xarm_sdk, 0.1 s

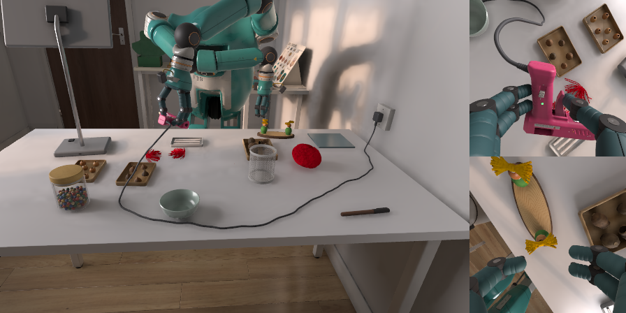R 264 245 92, 1 -1 -100, 97 -26 1, 49, tips 0 -34 130, 12 32 131, -12 32 131. L 601 -47 176, 13 -23 -96, -49 -86 14, 37, tips 0 27 146, 12 -27 147, -12 -27 147. Base. Camera 1417 193 452, -90 -5 -43, -7 100 3
right.set_servo_cartesian([264.5, 245.3, 92.4, 179.6, 0.3, 75.1])
right.set_gripper_position(328)
right.move_thumb(0.0, -33.7, 129.8)
right.move_index(11.5, 32.1, 130.9)
right.move_middle(-11.5, 32.0, 130.8)
left.set_servo_cartesian([601.0, -47.0, 176.1, 171.7, -12.9, -28.1])
left.set_gripper_position(246)
left.move_thumb(0.0, 26.9, 146.2)
left.move_index(11.5, -26.7, 146.9)
left.move_middle(-11.5, -26.6, 147.1)
base.move(0.0, 0.0, 0.0)

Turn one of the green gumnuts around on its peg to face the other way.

right.set_servo_cartesian([268.6, 246.0, 90.4, 179.2, -0.1, 66.1])
right.set_gripper_position(332)
right.move_thumb(0.0, -33.8, 130.1)
right.move_index(11.5, 32.7, 131.1)
right.move_middle(-11.5, 32.2, 130.8)
left.set_servo_cartesian([600.9, -46.9, 176.7, 171.6, -12.9, -28.1])
left.set_gripper_position(143)
left.move_thumb(0.0, 18.2, 144.0)
left.move_index(11.5, -20.6, 145.7)
left.move_middle(-11.5, -19.7, 145.6)
base.move(0.1, 0.1, 0.0)
